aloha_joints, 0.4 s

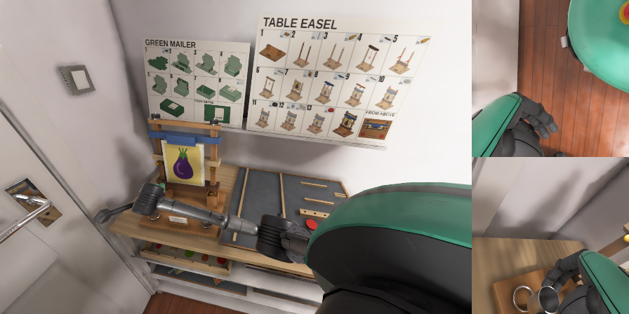R joints 38 14 -46 95 -3 -79 50, 564 -43 872, 15 -5 -99, 99 -7 15, 29, tips 15 23 124, 23 66 125, 7 67 124, -10 43 56, -22 42 51. L joints -13 11 2 37 0 -26 -1, 4 360 399, -68 16 -71, -73 -9 68, 25, tips 15 -27 124, 21 -67 126, 4 -66 125, -12 -68 122, -27 -70 109. Torso joints 287. Base. Head -36 31. Camera 109 -53 1360, 65 -50 -57, -58 -81 5
[-0.219, 0.185, 0.034, 0.643, 0.002, -0.450, -0.024, 0.26, 0.015, -0.027, 0.124, 0.021, -0.067, 0.126, 0.004, -0.066, 0.125, -0.012, -0.068, 0.122, -0.027, -0.070, 0.109, 0.656, 0.253, -0.811, 1.657, -0.044, -1.380, 0.877, 0.30, 0.015, 0.023, 0.124, 0.023, 0.066, 0.125, 0.007, 0.067, 0.124, -0.010, 0.043, 0.056, -0.022, 0.042, 0.051, 0.287, 0.000, 0.000, 0.000, -0.627, 0.542]

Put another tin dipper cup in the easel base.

[-0.219, 0.185, 0.034, 0.642, 0.003, -0.449, -0.024, 0.26, 0.015, -0.026, 0.124, 0.021, -0.067, 0.125, 0.004, -0.066, 0.125, -0.012, -0.068, 0.122, -0.027, -0.070, 0.109, 0.674, 0.229, -0.809, 1.535, -0.006, -1.252, 0.841, 0.15, 0.016, 0.036, 0.121, 0.022, 0.058, 0.122, 0.007, 0.063, 0.123, -0.011, 0.043, 0.056, -0.021, 0.041, 0.051, 0.287, 0.000, 0.000, 0.000, -0.625, 0.542]
